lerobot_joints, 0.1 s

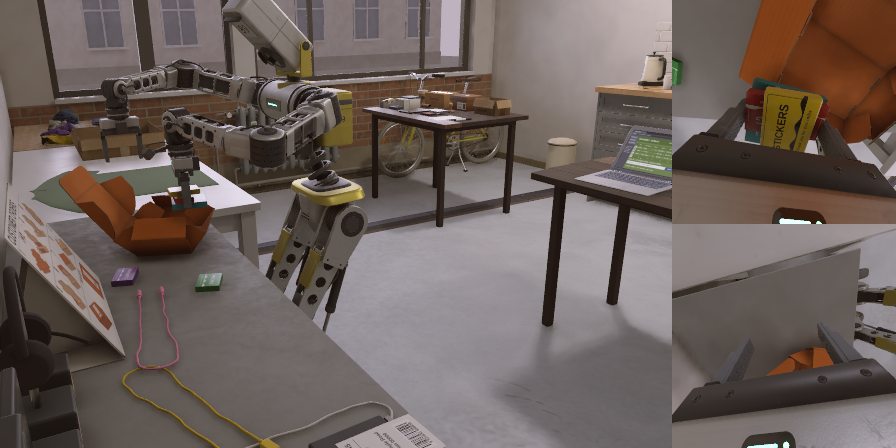R joints 110 38 -113 76 -72 84 -55, 530 -241 202, 0 0 -100, -100 0 0, 90. L joints 77 40 -73 103 82 -100 54, 440 157 144, 0 0 -100, -14 -99 0, 90. Torso joints 401. Base. Camera 771 1696 563, -43 -85 -31, -89 46 -2
{"right_j1.pos": 110.2, "right_j2.pos": 37.7, "right_j3.pos": -112.7, "right_j4.pos": 76.5, "right_j5.pos": -71.9, "right_j6.pos": 84.4, "right_j7.pos": -55.2, "right_grip.pos": 82, "left_j1.pos": 76.6, "left_j2.pos": 39.6, "left_j3.pos": -73.2, "left_j4.pos": 103.4, "left_j5.pos": 81.6, "left_j6.pos": -100.0, "left_j7.pos": 53.6, "left_grip.pos": 81, "t1.pos": 401.1, "forward.pos": 0.0, "left.pos": 0.0, "turn_left.pos": 0.0}

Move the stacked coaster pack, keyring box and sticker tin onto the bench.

{"right_j1.pos": 110.2, "right_j2.pos": 37.7, "right_j3.pos": -112.7, "right_j4.pos": 76.6, "right_j5.pos": -71.9, "right_j6.pos": 84.4, "right_j7.pos": -55.1, "right_grip.pos": 82, "left_j1.pos": 75.1, "left_j2.pos": 47.5, "left_j3.pos": -71.6, "left_j4.pos": 107.4, "left_j5.pos": 82.4, "left_j6.pos": -99.7, "left_j7.pos": 51.7, "left_grip.pos": 79, "t1.pos": 401.1, "forward.pos": 0.0, "left.pos": 0.0, "turn_left.pos": 0.0}
